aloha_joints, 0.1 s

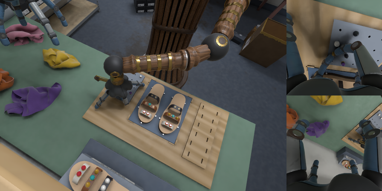R joints 93 92 -68 109 95 -95 -43, 555 -607 350, 28 1 -96, 47 87 14, 195, tips 0 -110 179, 109 0 179, 0 109 179, -109 0 179. L joints -15 75 -84 61 74 -88 112, 637 -299 23, 0 0 -100, -80 -60 0, 11, tips 0 15 162, 143 0 160, 0 -16 162, -143 0 160. Torso joints 265. Camera 945 -174 743, -42 0 -91, -13 99 6
[-0.254, 1.314, -1.462, 1.069, 1.292, -1.540, 1.960, 0.06, 0.000, 0.015, 0.162, 0.143, 0.000, 0.160, 0.000, -0.016, 0.162, -0.143, 0.000, 0.160, 1.625, 1.608, -1.179, 1.911, 1.659, -1.652, -0.753, 1.00, 0.000, -0.110, 0.179, 0.109, 0.000, 0.179, 0.000, 0.109, 0.179, -0.109, 0.000, 0.179, 0.265]

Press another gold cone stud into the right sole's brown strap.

[-0.254, 1.315, -1.460, 1.069, 1.293, -1.541, 1.959, 0.05, 0.000, 0.014, 0.162, 0.139, 0.000, 0.163, 0.000, -0.014, 0.161, -0.139, 0.000, 0.163, 1.625, 1.608, -1.179, 1.911, 1.659, -1.652, -0.752, 1.00, 0.000, -0.110, 0.179, 0.109, 0.000, 0.179, 0.000, 0.109, 0.179, -0.109, 0.000, 0.179, 0.265]
